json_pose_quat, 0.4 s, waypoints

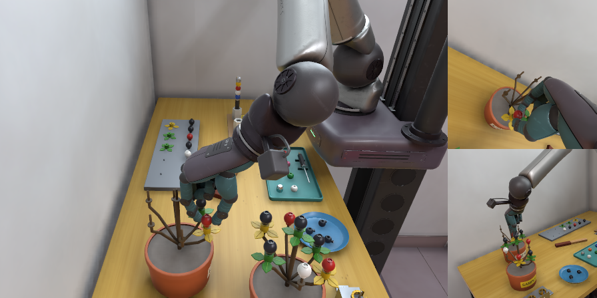R 396 402 154, 1 0 -100, 98 -17 1, 6, tips 15 32 124, 16 60 125, 7 45 65, -10 42 58, -21 41 53. Camera 382 782 522, -2 -84 -54, -100 0 3
{"arm": {"position": [0.396, 0.402, 0.154], "rotation": [0.002, 0.766, 0.643, 0.004], "gripper": 0.006, "thumb": [0.015, 0.032, 0.124], "index": [0.016, 0.060, 0.125], "middle": [0.007, 0.045, 0.065], "ring": [-0.010, 0.042, 0.058], "little": [-0.021, 0.041, 0.053]}}

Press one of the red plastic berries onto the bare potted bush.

{"arm": {"position": [0.395, 0.402, 0.146], "rotation": [0.000, 0.766, 0.643, 0.001], "gripper": 0.000, "thumb": [0.017, 0.050, 0.118], "index": [0.019, 0.043, 0.119], "middle": [0.007, 0.045, 0.064], "ring": [-0.010, 0.043, 0.056], "little": [-0.021, 0.041, 0.052]}}
